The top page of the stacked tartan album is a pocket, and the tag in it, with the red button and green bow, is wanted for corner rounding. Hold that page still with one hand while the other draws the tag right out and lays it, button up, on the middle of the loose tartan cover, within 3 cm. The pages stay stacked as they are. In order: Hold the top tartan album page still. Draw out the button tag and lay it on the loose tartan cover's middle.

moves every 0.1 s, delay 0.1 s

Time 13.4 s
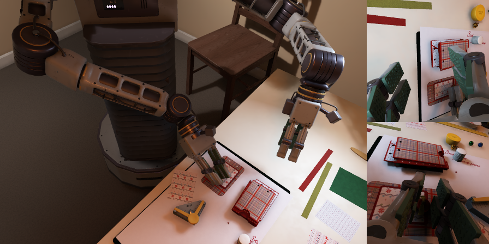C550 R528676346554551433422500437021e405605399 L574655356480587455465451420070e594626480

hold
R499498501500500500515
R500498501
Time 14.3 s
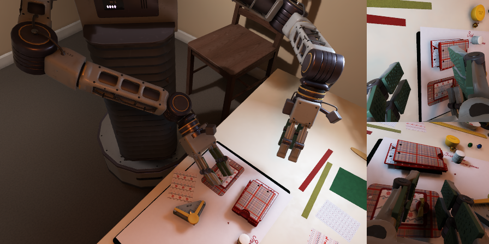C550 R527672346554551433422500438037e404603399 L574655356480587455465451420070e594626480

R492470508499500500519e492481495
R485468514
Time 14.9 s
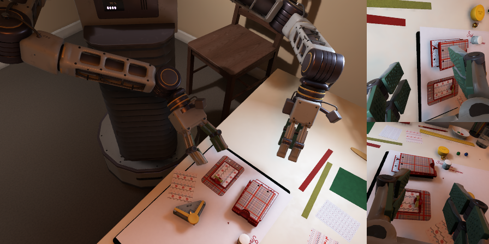C550 R519656355554551433422500437070e393593396 L574655356480587455465451420070e594627480

R493494507
hold
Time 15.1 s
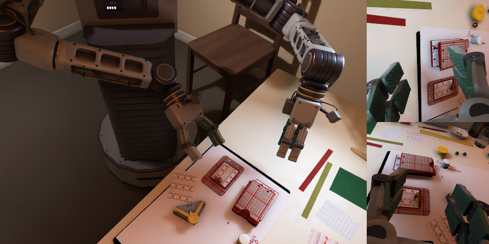C550 R517655356554551433422500437070e391592396 L574655356480587455465451420070e594627480

R499498501
hold
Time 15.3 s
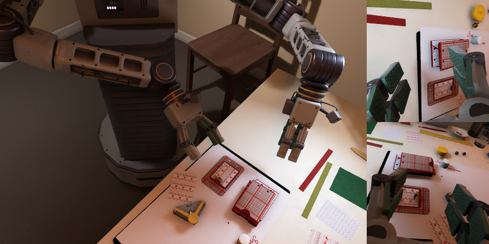C550 R517655356554551433422500437070e391592396 L574655356480587455465451420070e594627480

R499498501
hold
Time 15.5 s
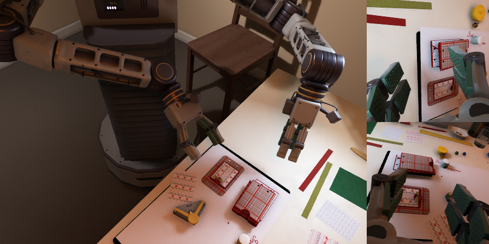C550 R517655356554551433422500437070e391592396 L574655356480587455465451420070e594627480

hold
hold
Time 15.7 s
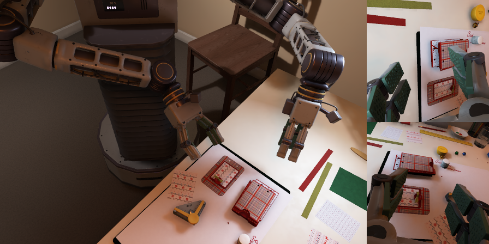C550 R517655356554551433422500437070e391592396 L574655356480587455465451420070e594627480

hold
hold
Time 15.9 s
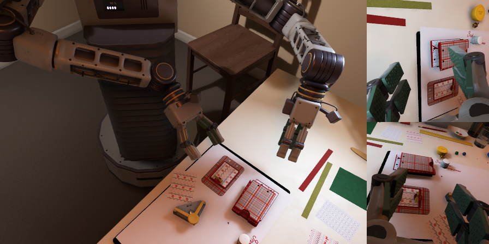C550 R517655356554551433422500437070e391592396 L574655356480587455465451420070e594627480

done
